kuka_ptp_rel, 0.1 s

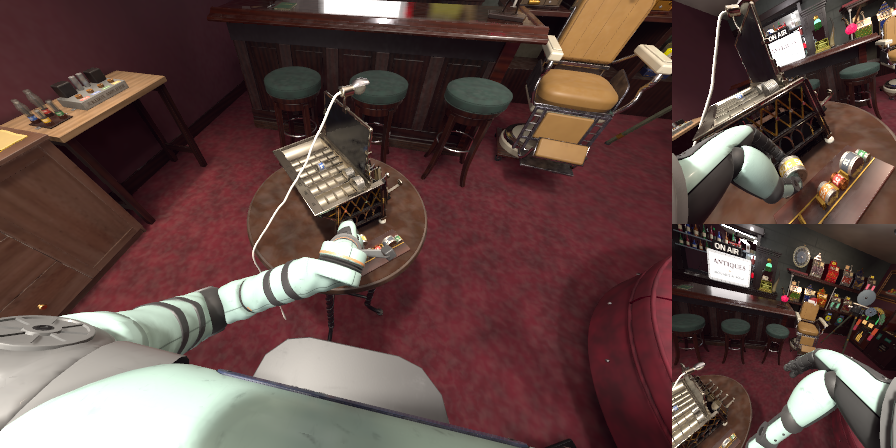R joints 153 74 -81 99 -115 128 -122, 306 -151 666, 27 40 -87, 82 -57 0, 81, tips 13 -10 103, 18 89 104, 3 90 105. L joints 25 16 -52 123 26 -122 135, 391 18 105, 31 -34 -89, -87 -47 -13, 8, tips 13 -25 104, 13 -55 105, 5 -38 53. Torso joints 413. Base. Head 11 52. Camera 69 13 588, 60 12 -79, 19 -98 0

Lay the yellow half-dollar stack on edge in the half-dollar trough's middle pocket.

L: PTP_REL {A1 1.15, A2 -0.38, A3 0.74, A4 0.72, A5 2.05, A6 -2.29, A7 -2.96}
L: GRIP(0.0)
